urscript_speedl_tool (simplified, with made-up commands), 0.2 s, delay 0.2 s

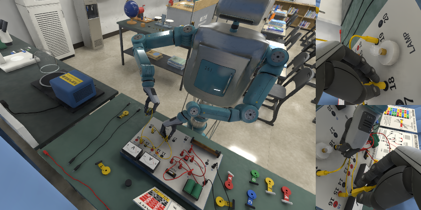R -5 605 583, -33 89 -31, 69 0 -72, 4, tips 13 35 125, 24 54 127, 7 54 125. L 114 725 511, -6 90 -42, 99 1 -12, 3, tips 14 -37 124, 24 -54 125, 7 -57 126. Base. Camera 793, 6 68 73, 100 -8 0

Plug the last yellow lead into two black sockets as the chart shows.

right: speedl(in_tool([0.000, 0.000, 0.000, 0.00, 0.00, 0.00]), a=5)
right: rq_move(255)
right: set_thumb([0.000, 0.000, 0.000])
right: set_index([0.000, 0.000, 0.000])
right: set_middle([0.000, 0.000, 0.000])
left: speedl(in_tool([0.006, 0.005, 0.011, 0.00, 0.00, 0.00]), a=5)
left: rq_move(255)
left: set_thumb([0.000, 0.000, 0.000])
left: set_index([0.000, 0.000, 0.000])
left: set_middle([0.000, 0.000, 0.000])
set_base([0.000, 0.000, 0.00])
